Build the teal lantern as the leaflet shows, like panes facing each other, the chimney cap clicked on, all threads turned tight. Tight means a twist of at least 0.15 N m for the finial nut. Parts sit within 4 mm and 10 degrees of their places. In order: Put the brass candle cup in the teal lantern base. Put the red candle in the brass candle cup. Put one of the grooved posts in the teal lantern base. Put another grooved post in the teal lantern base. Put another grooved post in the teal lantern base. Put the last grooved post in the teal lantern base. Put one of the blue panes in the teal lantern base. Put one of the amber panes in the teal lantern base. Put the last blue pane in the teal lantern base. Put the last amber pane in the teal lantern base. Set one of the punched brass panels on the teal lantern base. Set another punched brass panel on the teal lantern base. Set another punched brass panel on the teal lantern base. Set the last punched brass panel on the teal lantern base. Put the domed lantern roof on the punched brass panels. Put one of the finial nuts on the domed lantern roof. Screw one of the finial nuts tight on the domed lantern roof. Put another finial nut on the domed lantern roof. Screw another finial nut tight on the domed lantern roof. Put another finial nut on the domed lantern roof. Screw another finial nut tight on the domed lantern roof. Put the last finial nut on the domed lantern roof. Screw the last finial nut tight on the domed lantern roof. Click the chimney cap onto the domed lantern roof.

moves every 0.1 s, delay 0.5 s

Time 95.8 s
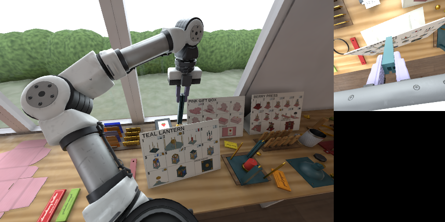C539 R523566344499600499599501512020e450534304 E493539

R556510493e546503518
R555514493e545500512
R555518493e545502510
R553522493e544505509
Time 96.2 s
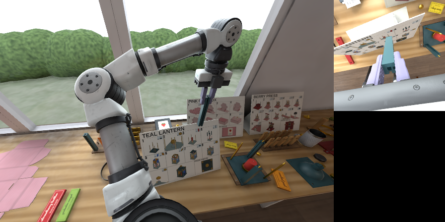C539 R547566342499600499599501512020e469535316 E493539

R551525493e543508508
R548527494e541511507
R545527495
R533524497
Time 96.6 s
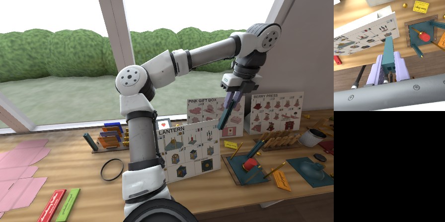C539 R567570339499600499599501512020e483536322 E493539

R520519498
R508511500
R503504500
hold
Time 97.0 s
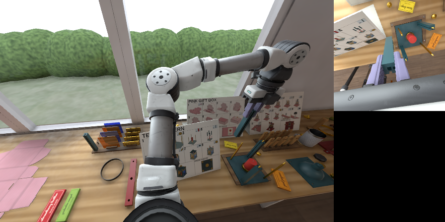C539 R591581336499600499599502512020e506540326 E493539

hold
R499505501
R498510501
R499512501
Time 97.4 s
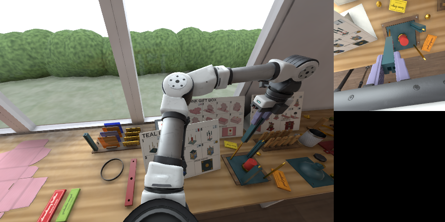C539 R599588335499600499599501512020e511543326 E493539

R500510500
R500507500
hold
hold
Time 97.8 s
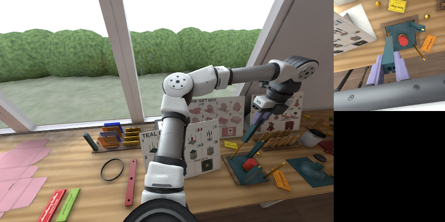C539 R599589335499600499599501512020e511543327 E493539

hold
R500506500
R500513500
R500520500
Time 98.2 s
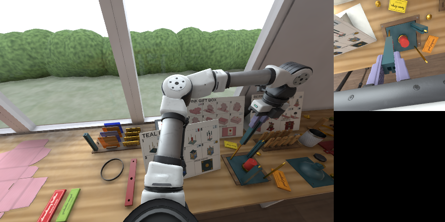C539 R598593335499600499599501512020e510545327 E493539

R500524500
R500532500
R500540501
R500544501
R500544501
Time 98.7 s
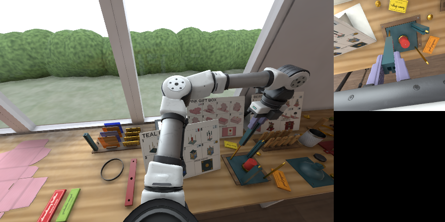C539 R598597335499600499599501512020e510547328 E493539

R500543501
R500540501
R500531501
R500522501
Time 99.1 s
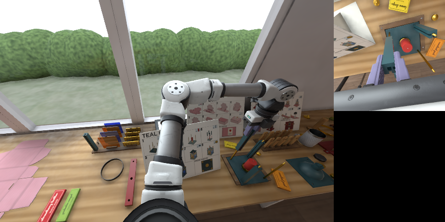C539 R598609335499600499599501512020e509551330 E493539

R500515501
R500511501
R500506501
hold
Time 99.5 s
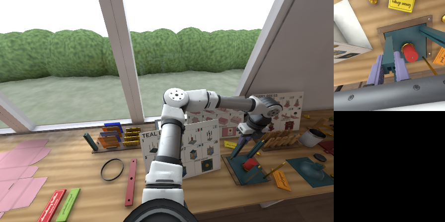C539 R598628335499600499599501512020e510561333 E493539

hold
R500501501500499500514
hold
hold
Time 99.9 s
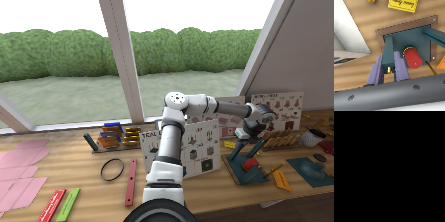C539 R598634335499600499599501512020e510563333 E493539

hold
hold
hold
hold
hold
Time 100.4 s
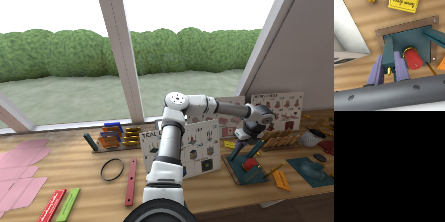C539 R598634335499600499599501512020e510563333 E493539

R500499499
hold
hold
hold
R500488500
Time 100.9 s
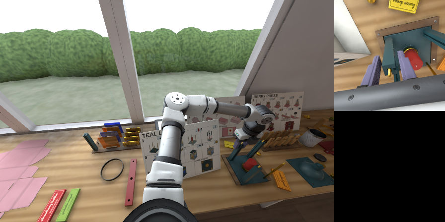C539 R598635335499600499599501512034e510563333 E493539

R499475500500500500506
R495460500
R488453500
R475454501e475480496
R463461503
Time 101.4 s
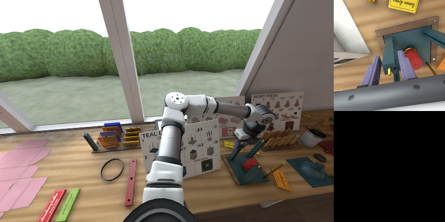C539 R598634335499600499599501512034e510562333 E493539

R454468504
R451471504
R449475503
R447479504
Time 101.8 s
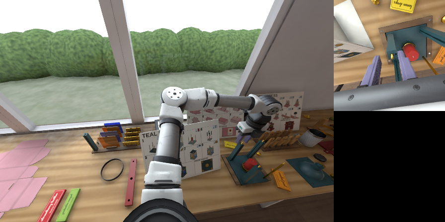C539 R596620335499600499599501513039e507556332 E493539

R444484505
R443489505
R443494505e450505481
R443498504e451509479
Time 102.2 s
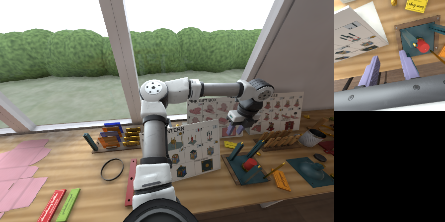C539 R576604337500600499599500513040e484548328 E493539

R442500505e452510476
R442501505
R442500505
R442500504
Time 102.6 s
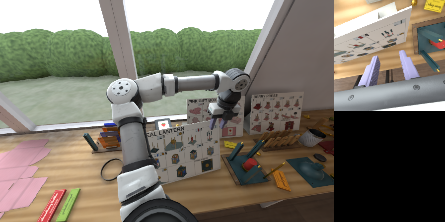C539 R553598339500600499599500512040e463547320 E493539

R442500504
R442501505
R443500505
R443500505e474500461
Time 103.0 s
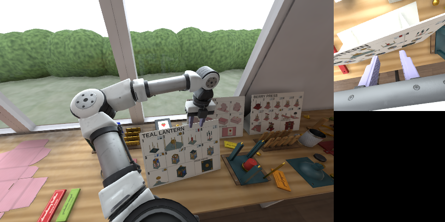C539 R529598340500600499599500512040e443551308 E493539

R442500504e477497459
R442500504
R442501505
R443502505e487496466
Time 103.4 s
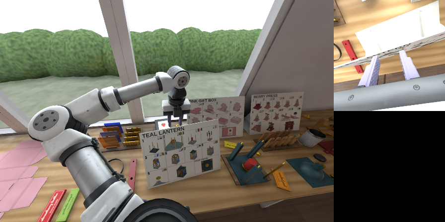C539 R505598342500600499599500512040e429556294 E493539

R443504504e490494467
R443505504
R443509505
R443511505
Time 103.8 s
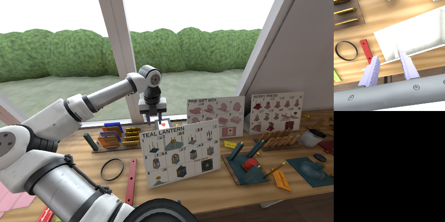C539 R481597343500600499599500512040e420557278 E493539

R444513504
R444513504
R444514504
R444513504
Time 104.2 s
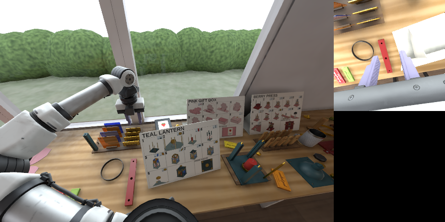C539 R457599345501600499599499512040e416557267 E493539

R444514504
R444514505
R444514505500501501500
R445513505
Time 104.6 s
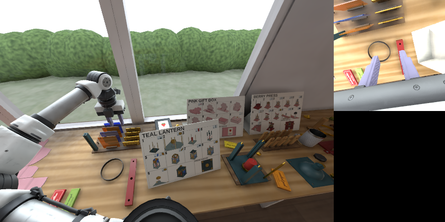C539 R437604347501600499599499512040e414561262 E493539

R447513504
R451512504
R464513503
R478514503
